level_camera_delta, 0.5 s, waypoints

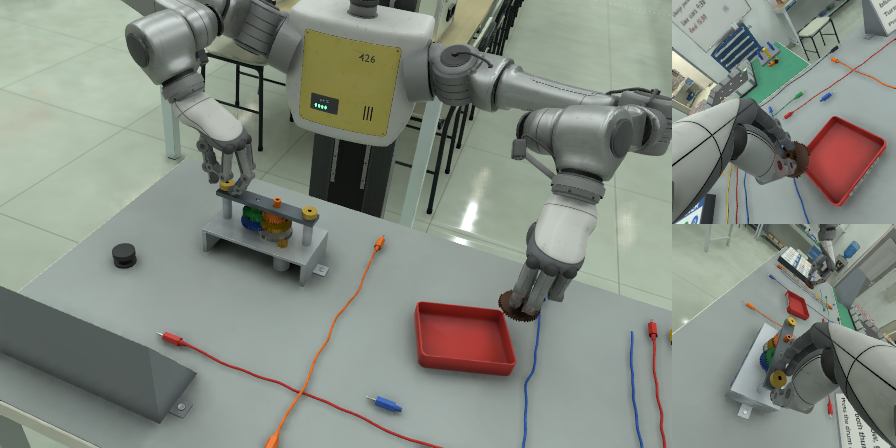R -127 521 767, -1 100 -1, 88 1 -47, 27, tips 15 29 134, 25 72 136, 7 73 135, -11 44 71. L 319 519 547, 0 100 0, 36 0 93, 9, tips 16 -36 134, 26 -63 136, 7 -61 136, -11 -46 63. Camera 648, 7 61 79, 99 -11 0

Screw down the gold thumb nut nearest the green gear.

R502500500502377500500t500500500r500500500 L502500501500498500491t500494498i500504499m500502499r500501501
